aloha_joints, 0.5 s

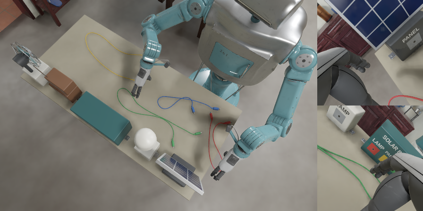R joints 29 45 -12 130 35 -93 34, 488 -290 840, 0 0 -100, 100 0 0, 96, tips 15 -12 123, 21 106 124, 4 106 125. L joints 53 22 -22 105 22 -99 26, 601 218 871, 0 0 -100, -100 0 0, 96, tips 15 12 123, 21 -106 124, 4 -106 125. Torso joints 203. Base. Camera 828 29 1841, -29 -18 -94, -57 82 1
[0.920, 0.388, -0.380, 1.838, 0.383, -1.724, 0.452, 1.00, 0.015, 0.012, 0.123, 0.021, -0.106, 0.124, 0.004, -0.106, 0.125, 0.500, 0.782, -0.204, 2.270, 0.607, -1.622, 0.599, 1.00, 0.015, -0.012, 0.123, 0.021, 0.106, 0.124, 0.004, 0.106, 0.125, 0.203, 0.000, 0.000, 0.000]

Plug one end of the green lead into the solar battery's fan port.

[0.920, 0.388, -0.380, 1.838, 0.383, -1.724, 0.452, 1.00, 0.015, 0.012, 0.123, 0.021, -0.106, 0.124, 0.004, -0.106, 0.125, 0.500, 0.782, -0.204, 2.270, 0.607, -1.622, 0.599, 0.76, 0.015, -0.012, 0.123, 0.015, 0.106, 0.124, 0.006, 0.045, 0.078, 0.203, 0.000, 0.000, 0.000]
